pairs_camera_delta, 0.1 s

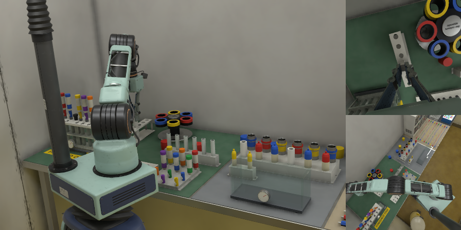R -169 6 2096, 8 94 32, 88 9 -47, 13. Base. Camera 1640, -7 -94 -32

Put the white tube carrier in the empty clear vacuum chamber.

position x=-2 y=-23 z=-8 rotation rx=+0.1 ry=+0.0 rz=+0.0 grip=-6
